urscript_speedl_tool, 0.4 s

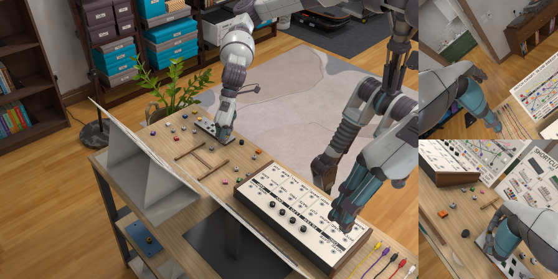R 57 913 1048, 2 100 0, -46 1 -89, 2, tips 24 42 133, 27 73 136, 9 56 78. L 262 453 369, 0 100 0, 86 0 51, 119, tips 22 14 152, 30 -130 154, 6 -130 154. Base. Camera 936, -1 66 75, 100 1 0

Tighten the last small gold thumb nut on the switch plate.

speedl(in_tool([0.001, -0.007, 0.001, -0.02, 0.00, 1.66]), a=5) # right
rq_move(255) # right
set_thumb([0.000, 0.000, 0.000]) # right
set_index([0.000, 0.000, 0.000]) # right
set_middle([0.000, 0.000, 0.000]) # right
speedl(in_tool([0.000, 0.000, 0.000, 0.00, 0.00, 0.00]), a=5) # left
rq_move(0) # left
set_thumb([0.000, 0.000, 0.000]) # left
set_index([0.000, 0.000, 0.000]) # left
set_middle([0.000, 0.000, 0.000]) # left
set_base([0.000, 0.000, 0.000])
